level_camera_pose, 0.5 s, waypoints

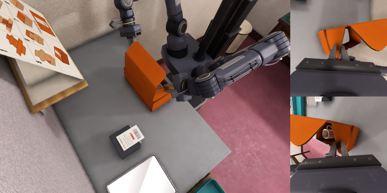R -21 671 591, 23 80 -56, -70 53 47, 13. L 137 671 372, -47 80 38, -24 -53 81, 14. Base. Camera 1685, 5 90 44, 100 -5 0
R495668398523580444430553547013 L534668343453580538476447581014 B500500500

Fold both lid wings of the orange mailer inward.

R498670395523579444457560567014 L533670348453580539449440562014
